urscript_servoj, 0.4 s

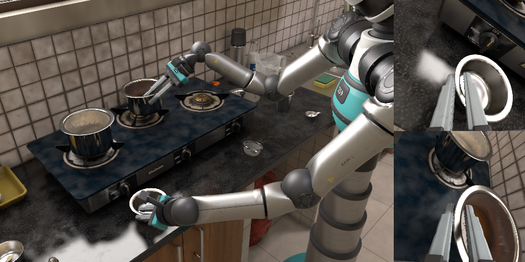R joints 34 18 5 85 -144 72 -62, 613 -250 235, 75 26 -60, 61 -62 49, 16. L joints 33 5 -3 49 -126 47 -28, 603 92 46, 61 -53 -59, -26 -83 48, 12. Torso joints 332. Camera 405 828 804, 4 -84 -54, -100 -4 -2
servoj([0.5939, 0.3159, 0.0861, 1.4821, -2.5129, 1.2586, -1.0870]) # right
rq_move(203) # right
servoj([0.5762, 0.0943, -0.0574, 0.8550, -2.1995, 0.8278, -0.4870]) # left
rq_move(216) # left
set_torso([0.332])

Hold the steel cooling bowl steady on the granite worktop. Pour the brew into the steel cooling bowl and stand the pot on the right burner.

servoj([0.4884, 0.3309, 0.0191, 1.7340, -2.3716, 1.4709, -1.0949]) # right
rq_move(255) # right
servoj([0.5496, 0.0939, -0.0710, 0.8987, -2.1184, 1.0095, -0.6632]) # left
rq_move(229) # left
